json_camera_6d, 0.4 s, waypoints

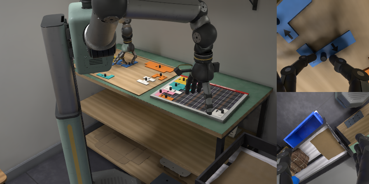R 219 25 1047, 5 88 48, -20 -46 86, 126, tips 0 -75 145, 23 74 147, 0 74 147, -23 74 147. L -67 -217 2156, 5 88 48, 99 -9 6, 25, tips 0 22 145, 23 -102 129, 0 -21 147, -23 -103 129. Base. Camera 873, -5 -88 -48
{"right": {"position": [0.219, 0.025, 1.047], "rotation": [-0.979, 0.137, -0.153, -0.199, -0.462, 0.864], "gripper": 0.126, "thumb": [0.000, -0.075, 0.145], "index": [0.023, 0.074, 0.147], "middle": [0.000, 0.074, 0.147], "ring": [-0.023, 0.074, 0.147]}, "left": {"position": [-0.067, -0.217, 2.156], "rotation": [-0.092, -0.475, 0.875, 0.994, -0.090, 0.056], "gripper": 0.025, "thumb": [0.000, 0.022, 0.145], "index": [0.023, -0.102, 0.129], "middle": [0.000, -0.021, 0.147], "ring": [-0.023, -0.103, 0.129]}, "base": [0.000, 0.000, 0.000]}

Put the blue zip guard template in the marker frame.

{"right": {"position": [0.219, 0.025, 1.047], "rotation": [-0.979, 0.137, -0.152, -0.199, -0.462, 0.864], "gripper": 0.126, "thumb": [0.000, -0.075, 0.145], "index": [0.023, 0.074, 0.147], "middle": [0.000, 0.074, 0.147], "ring": [-0.023, 0.074, 0.147]}, "left": {"position": [-0.067, -0.217, 2.156], "rotation": [-0.092, -0.475, 0.875, 0.994, -0.090, 0.056], "gripper": 0.014, "thumb": [0.000, 0.017, 0.144], "index": [0.023, -0.102, 0.129], "middle": [0.000, -0.013, 0.147], "ring": [-0.023, -0.103, 0.130]}, "base": [0.000, 0.000, 0.000]}
